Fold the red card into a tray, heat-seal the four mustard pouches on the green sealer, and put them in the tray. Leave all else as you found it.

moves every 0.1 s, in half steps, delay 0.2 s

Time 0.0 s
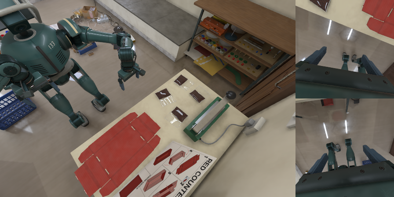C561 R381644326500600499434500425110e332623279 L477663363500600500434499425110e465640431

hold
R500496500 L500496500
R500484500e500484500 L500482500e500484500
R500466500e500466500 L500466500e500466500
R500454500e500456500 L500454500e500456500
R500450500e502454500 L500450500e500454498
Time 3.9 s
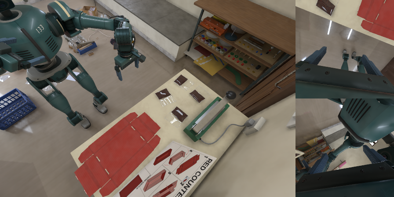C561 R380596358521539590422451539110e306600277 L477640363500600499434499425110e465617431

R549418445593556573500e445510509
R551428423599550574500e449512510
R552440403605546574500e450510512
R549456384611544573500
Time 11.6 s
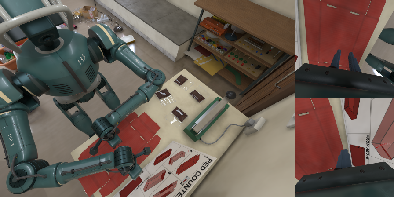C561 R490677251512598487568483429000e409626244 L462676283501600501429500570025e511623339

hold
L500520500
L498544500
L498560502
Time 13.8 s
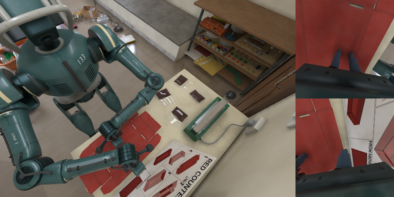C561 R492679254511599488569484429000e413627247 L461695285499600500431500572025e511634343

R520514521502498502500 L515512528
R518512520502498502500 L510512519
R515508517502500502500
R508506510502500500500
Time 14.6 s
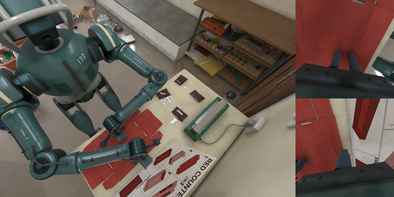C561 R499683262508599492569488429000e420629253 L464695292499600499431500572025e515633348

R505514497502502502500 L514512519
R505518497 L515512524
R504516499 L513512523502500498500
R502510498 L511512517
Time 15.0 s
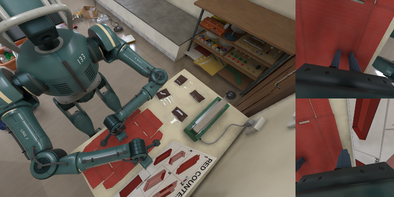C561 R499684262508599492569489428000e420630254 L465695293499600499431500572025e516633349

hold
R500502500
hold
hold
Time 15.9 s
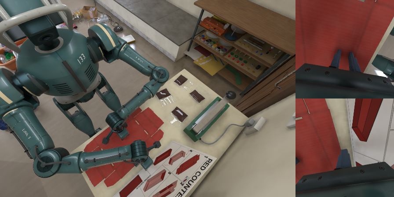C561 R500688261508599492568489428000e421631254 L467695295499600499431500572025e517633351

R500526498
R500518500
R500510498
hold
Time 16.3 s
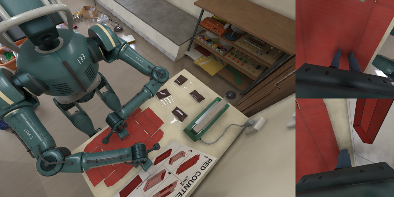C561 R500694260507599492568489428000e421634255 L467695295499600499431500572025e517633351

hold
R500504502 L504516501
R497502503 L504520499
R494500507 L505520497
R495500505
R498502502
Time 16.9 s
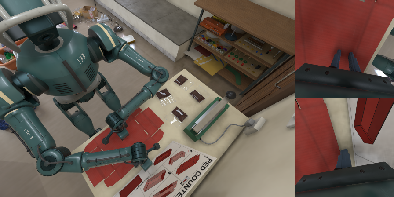C561 R499694260508599492568489428000e420634255 L467695295499600500431500572025e517633351

hold
hold
R498502502 L504520499
R495500503 L504518501
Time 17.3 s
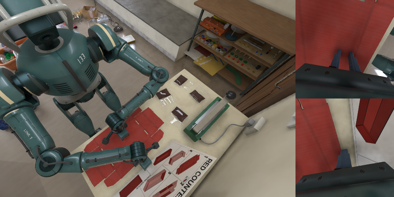C561 R499694261508599492568489428000e420635255 L467695295499600500431499572025e517633351

R495488505e497488493
R493476505502500502500
R490470510507500508500
R489472512510500510500
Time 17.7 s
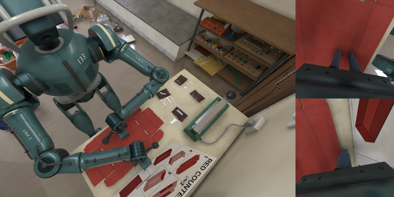C561 R499693261508599491568488428000e419634254 L467695295499600500431499572025e517633351

R499490504510498510500 L506520501
R509512494
R512526490500500500500
R508530490493500492500
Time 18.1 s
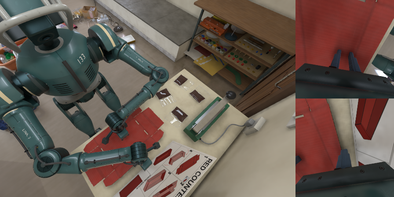C561 R498689261503600496569495427000e421631254 L467695295499600500431500573025e517633351

R500520500497500497500
R492506507505500505500
R494494509510500508500
R494484507510500510500
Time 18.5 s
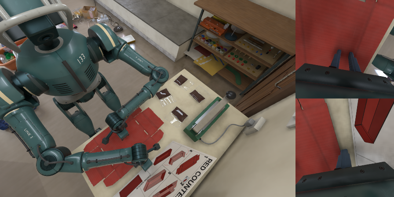C561 R499694260505600494568492427000e421634256 L467695295499600500431500573025e517633351

R492478510514500513500
R488474516519500516500
R481474521524500522500
R476474526526498524500
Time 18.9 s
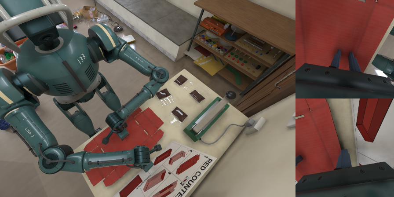C561 R497690262497600503568504427000e423632257 L467695295499600500431500573025e517633351

R472478533520498521500
R468482536514498513500
R468492536509498508500
R468502534507498508500e481508482
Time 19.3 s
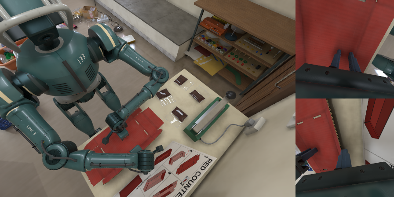C561 R493684266485597517566523428000e427630260 L466695295499600500431500573025e517633351

R471508533508498510500
R471514531510500510500
R474522527512500511500
R478526524512500511500
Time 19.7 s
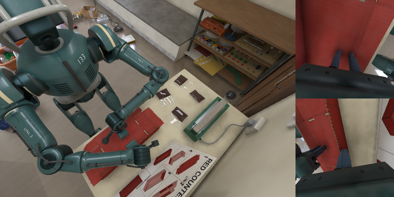C561 R488683272481596520566528430000e423631257 L466695295499600500431500573025e517633351

R487520514
hold
hold
R500508500500500502500
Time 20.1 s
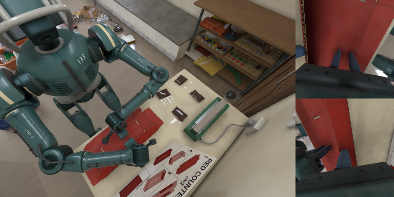C561 R484686277475593527564537432000e422634257 L466695295499600500431500573025e517633351

hold
hold
R514494483491500492500
R529484467483500484500
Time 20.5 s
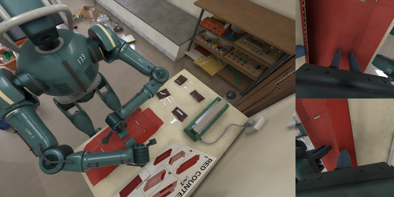C561 R484686277474593527563537432000e422634257 L466695295499600500431500573025e517633351

R537484461478500479500
R537490463478500479500
R537490461478500479500
R530484464479500481525 L504514501
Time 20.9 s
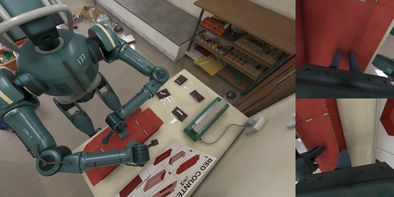C561 R489683271486598515567521429000e422631256 L466695295499600500431500573025e517633351

R495470487483500484500 L499492494
R454460515488500489500 L490468492500498498475
R423474533e440498454 L458458507502500500500
R416500539e440510463 L428470530503502503500
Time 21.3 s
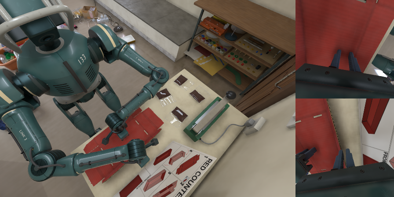C561 R491678266499600501568502427014e419629252 L466694295500600500431500572025e517633350

R432542532e452526477 L416488541503502505500
R455572521 L412500547505502505500
R477582511 L423520543505502505500
R491576504500500500500 L442536533503502505500
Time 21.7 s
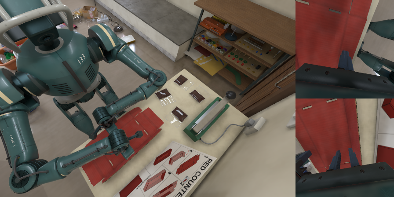C561 R476681273500600500568500427025e407631244 L451688301498600502432497573000e514632345

R498554500 L467536520503502503500
R500532500 L489526506e495508497
R500516500 L503514497
L508506493
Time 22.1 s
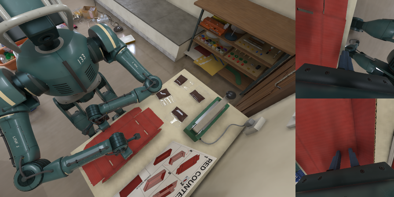C561 R474694274500600500568500427024e404638245 L441694307495600506433493574000e509637341

L508502491
L508500493
L505500495
hold
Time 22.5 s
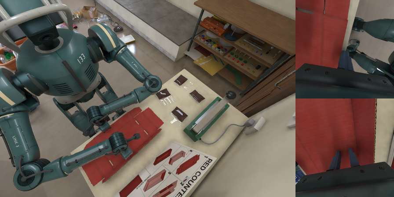C561 R474694274501600500568499427024e404638245 L442695306495600505433493574000e509637341

hold
L503502497
L505502495
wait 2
R498518502
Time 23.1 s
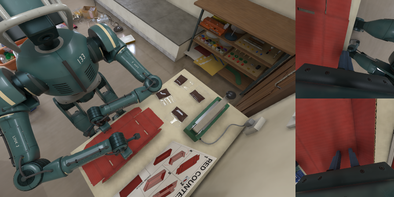C561 R474694274501600500568499427024e404638245 L442696306495600506433493574000e509637342

R495520503 L505498495
L506488493
R493520503 L508476491
L513468488495500497500
L513470486491500494500
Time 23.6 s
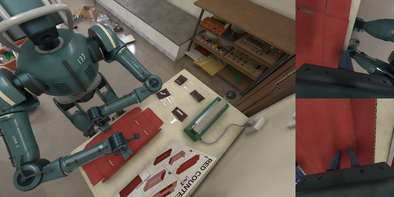C561 R474694274501600499568499427024e404638245 L442695306495600506433492574000e509637342

L505488495491500492500
L495510505491500492500
L492526509
L492530509498500498500
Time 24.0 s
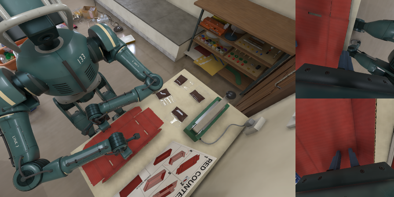C561 R474694274501600500568499427024e404638245 L443690305497600503433495574000e510634341

L500520498
L508506491498500498500
L510492492493500494500
L508482491486500487500
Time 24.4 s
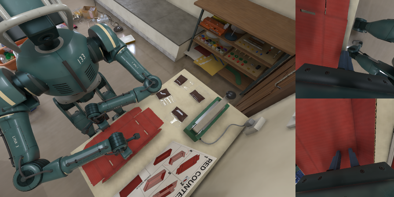C561 R474694274501600500568499427024e404638245 L442695306500600500433500574000e508637341

L511478488479500481500
L516474483476498478500
L521470478481498482500
L527470471486500487500
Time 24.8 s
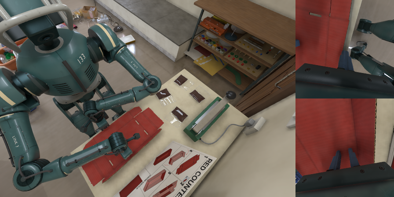C561 R474694274501600500568499427024e404638245 L443692305508599491434512574000e508634339

L532472466491500492500
L537478461
L537488461497500497500
L535498462495500495500
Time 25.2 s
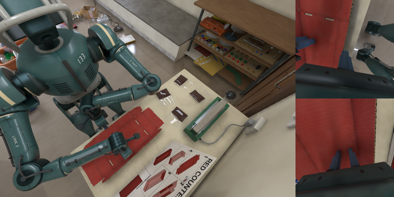C561 R474694274502600499568498427024e404638245 L446686302516597482435525572000e508629337

L532506466491500492500
L531512468490500492500
L529518471490500492500
L526522475490498490500
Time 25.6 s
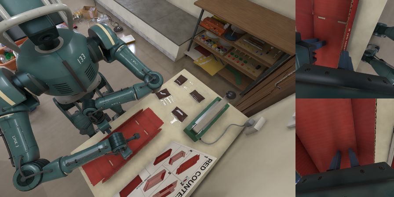C561 R474694274501600499568499427024e404638245 L452684295520596478436529571000e510627338

L515518485
L508510493
hold
hold
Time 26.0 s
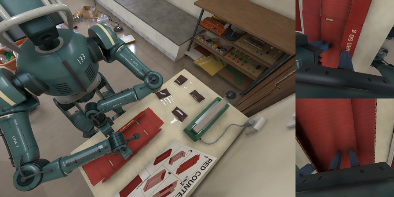C561 R474694274501600500568499427024e404638245 L456687290525593472438538569000e510627338

L492492517509500508500e507494506
L482482535517498516500e510490508
L475484542522498521500
L471488539524500522500
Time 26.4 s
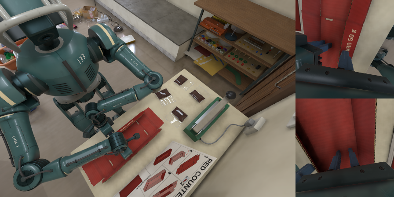C561 R474694274501600500568499427024e404638245 L456686291523594474437535569000e510627338

L467488538524500522500
L473488541522500519500
L511494555516500514500
L553500569510500508500
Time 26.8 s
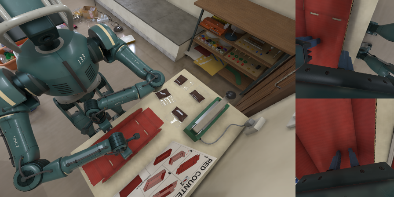C561 R474694274501600500568499427024e404638245 L449683300508599490433513573000e511627340

L574504573507500506500
L579508572
L579514572
L579520570502500500500
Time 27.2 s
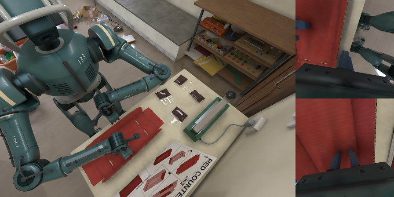C561 R474694274501600500568499427024e404638245 L457682314501600499432501574000e520628354

L579520570
L578518564
L577516543
L571512513e500478559
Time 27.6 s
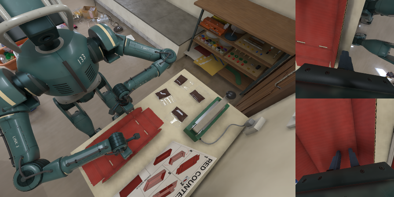C561 R474694274501600500568499427024e404638245 L474686329500600499432500574000e529627381

L556506487e500486520
L539500470e502492492
L532502456e501498467
L524502444e501504455
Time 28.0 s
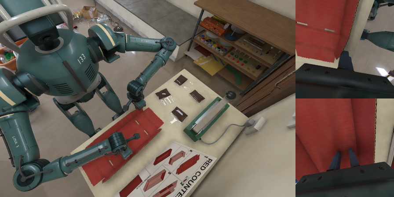C561 R474694274501600500568499427024e404638245 L489688333500600499432500574000e529623396

L508500434e499508438
L490500432e497506430
L476500442
L466500456500500500500
